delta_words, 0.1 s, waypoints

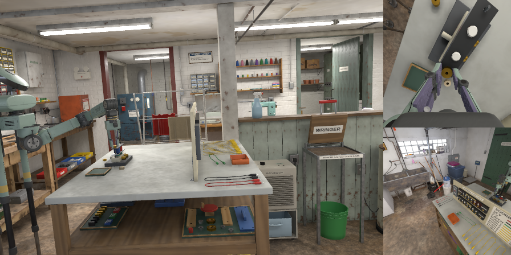R -496 319 1814, 0 100 0, 88 0 47, 23. Base. Camera 1316, -1 13 99, 100 6 0

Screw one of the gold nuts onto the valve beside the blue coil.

R left 1 cw 38 tipleft 1 close 4 B500500500
